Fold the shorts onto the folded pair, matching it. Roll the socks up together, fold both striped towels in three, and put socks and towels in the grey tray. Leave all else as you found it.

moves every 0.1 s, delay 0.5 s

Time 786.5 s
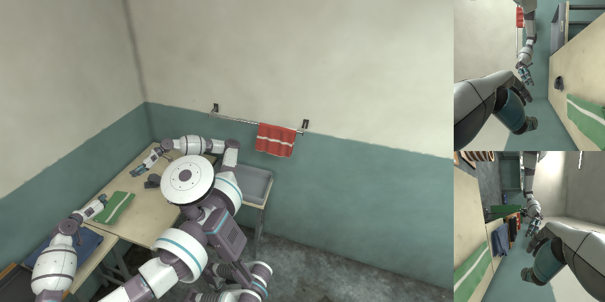C536 R359757546412544484504473404041t521528653i530589654m506589655e509760607 L326757480460544581420527446040t522472653i530412655m506412655e356757317

L499498500502500503500
L500499500
hold
R500500500
B500501499
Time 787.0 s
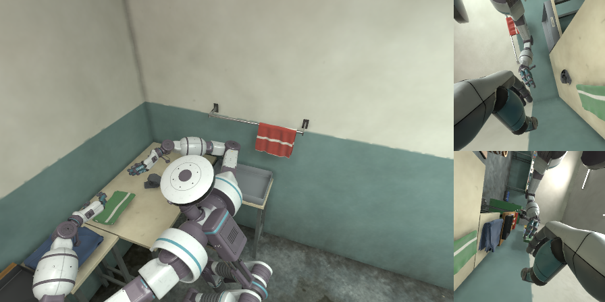C536 R357752543405527484511481402041t521528653i530589654m506589655e509763607 L325752480457527586415519451040t522472653i530412655m506412655e357761316

L500500500 B498505495
B495512486
B493520477
B491526471
R500499498501500500500 B490530468
B490529469
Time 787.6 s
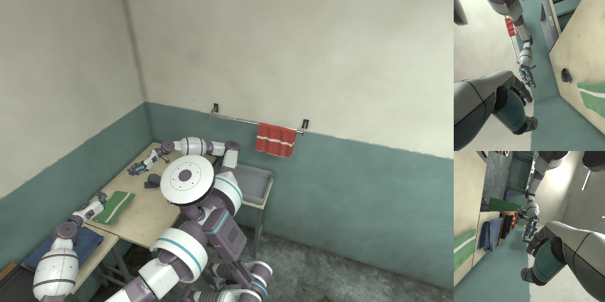C536 R357752543405526484511482402041t521528653i530589654m506589655e510764606 L325752480456525586414518451040t522472653i530412655m506412655e356761315

B491525473
B493518479
B496510488
B499502495
B501499494
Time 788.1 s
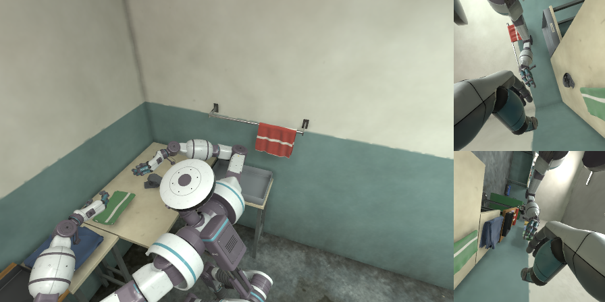C536 R366751543404526492503482402041t522528653i530589654m506589655e523764593 L328751482464525590411518459040t522472653i530412655m506412655e346761316

B500498486
B499498477
B499498469
B498497462
B498497455
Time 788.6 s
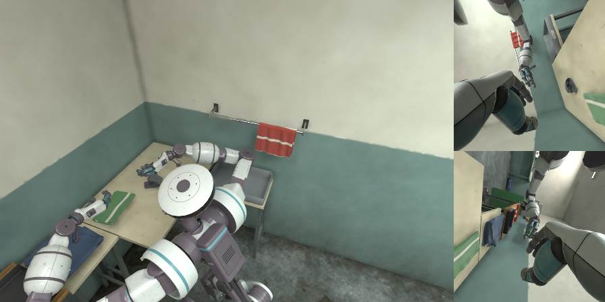C536 R373751542403526499496483402041t521528653i530589654m506589655e533764582 L331751484470525592408518465040t522472653i530412655m506412655e337761318

B498496449
B498496442
R500500500 B497495437
B497495432
B497494428
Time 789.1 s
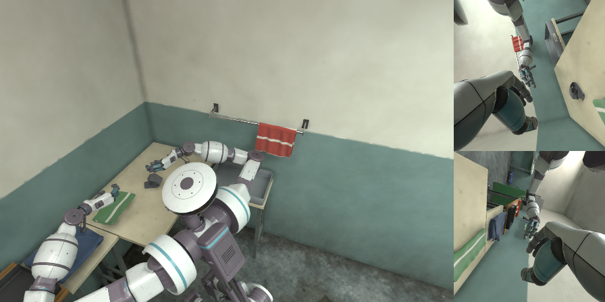C536 R389751555404526510485483403041t521528653i530589654m506589655e556764576 L341752502480525595405518475040t522472653i530412655m506412655e328761338

B497494425
B496494422
B496494419
B496494418
B497494417
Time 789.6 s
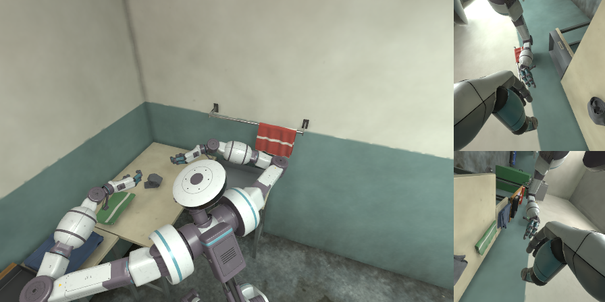C536 R423751574408526529466482408041t521528653i530589654m506589655e588764561 L366752532500525597402518496040t522472653i530412655m506412655e320761371

B497494417
B497494418
B496494421
B496494423
B497494425
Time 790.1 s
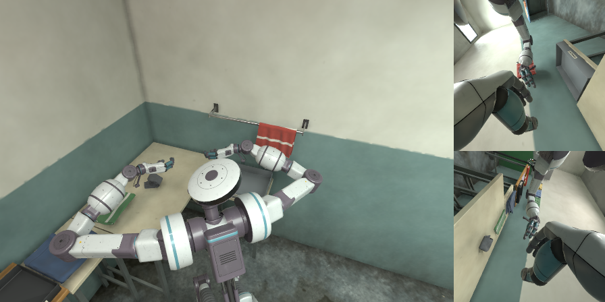C536 R484751587423526558437482424041t521528653i530589654m506589655e639764517 L416751566532525591406518528040t522472653i530412655m506412655e321761435

B497495429
B497495434
B498495439
B498496444
B498496451
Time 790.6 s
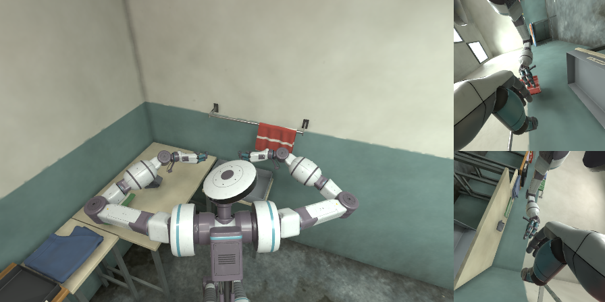C536 R541751581444526578417482446041t521528653i530589654m506589655e668764468 L470751582558525577419518555040t522472653i530412655m506412655e339761486

B498497458
B499497465
B499498471
B499499479
B499499487
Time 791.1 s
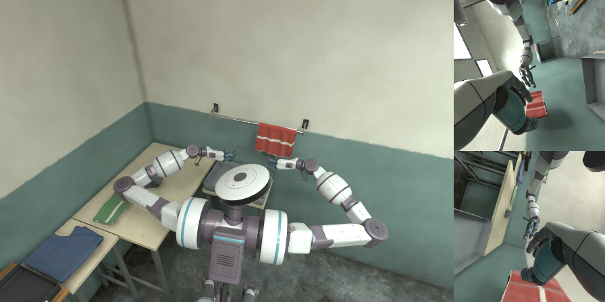C536 R583752566464526590407482467041t522528653i530589654m506589655e679764428 L514751583575525562434518573040t522472653i530412655m506412655e363761518

hold
hold
hold
hold
hold
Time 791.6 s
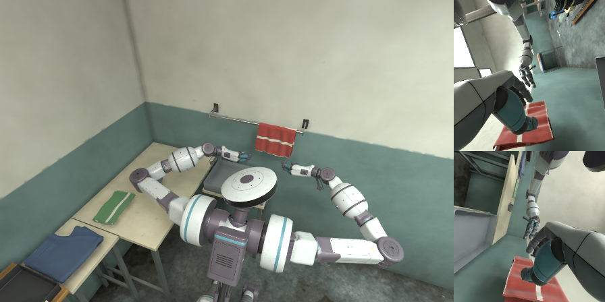C536 R601752555474526593404482478041t522528653i530589654m506589655e681764410 L534751580581525553442518580040t522472653i530412655m506412655e375761530

hold
R500501504 L501500502
R500502508500499500500 L503501505
R500504513 L505502508500501500500
R501505518500498501500 L506502511
R502506522501498501500 L508502514500501499500
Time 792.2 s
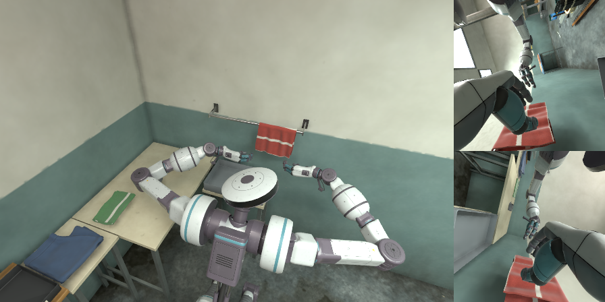C536 R601751554474526593404482478041t521528653i530589654m506589655e681764410 L535751579581525553443518580040t522472653i530412655m506412655e375761530

R502506525501498501500e497510525 L510503516500502499500
R503506527500498501500e496509527 L510503517
R505505526500498501500e495510527 L510503517499502500500
R506505525500498500500e495509525 L511503517499502499500
R507504525500499500500e495507524 L511503517500502499500
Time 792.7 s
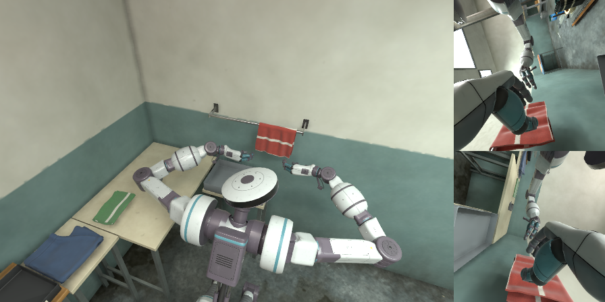C536 R602753561472525592405482476041t521528653i530589654m506589655e680768418 L537752583582525552444518581040t522472653i530412655m506412655e379764534

R506502523501499500500e495506521 L510502516500502499500
R505502519501499501500e494509519 L509502513e516513510
R504501514e494511516 L507502510500501500500
R502500510500500500500e495510512 L505502508500501500500
R498498505
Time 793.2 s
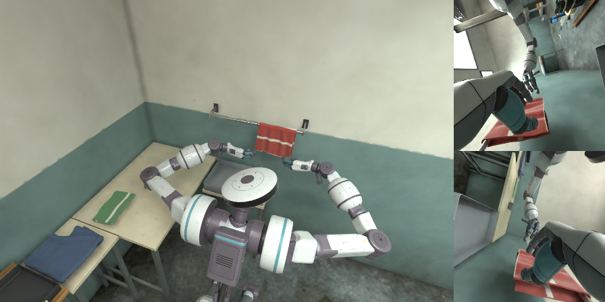C536 R604756575467525591406481472041t521528653i530589654m506589655e677773433 L543754592584524548447519583040t522472653i530412655m506412655e388768541

R495500503500500500500
R493499502
R492500502
R491500502500499500500 L500500501
R491500502
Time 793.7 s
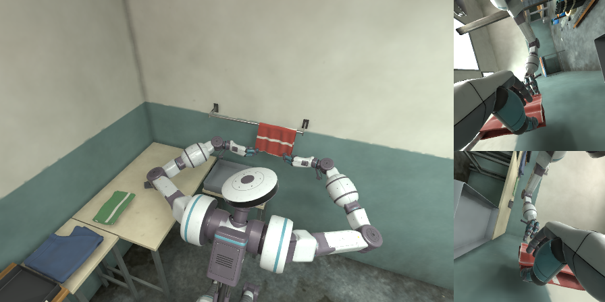C536 R606757583465524591407480470041t521528653i530589654m506589655e675778440 L547755598586524545450520584040t522472653i530412655m506412655e394772545

R491500502500499501500
R492500502
R492500501500499500500
R492500501
R493500501500499500500
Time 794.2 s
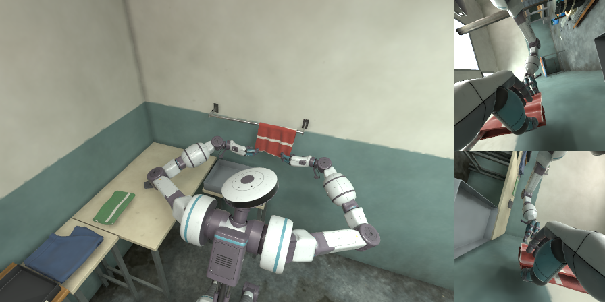C536 R602757584464524590407480469041t521528653i530589654m506589655e674778443 L547755598586524546450520584040t522472653i530412655m506412655e394772545

R494500501e499499503
Re500498501
hold
hold
hold
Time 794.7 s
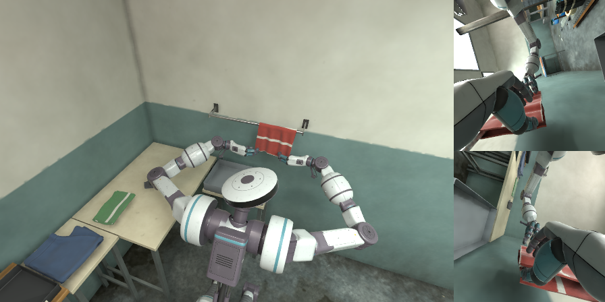C536 R597757585463523590408480468041t521528653i530589654m506589655e673779446 L547755598586524546450520584040t522472653i530412655m506412655e394772545

hold
hold
hold
hold
hold
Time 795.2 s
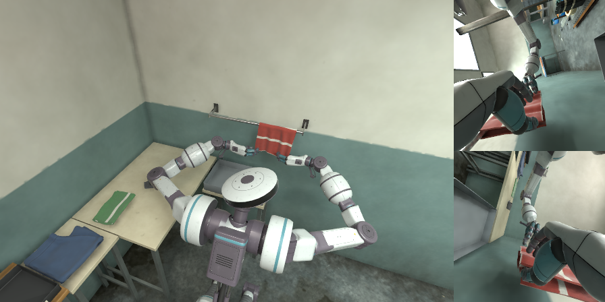C536 R596757585463523590408480467041t521528653i530589654m506589655e673779446 L547755598586524546450520584040t522472653i530412655m506412655e394772545

hold
hold
hold
hold
R498500496t500502500m500498500
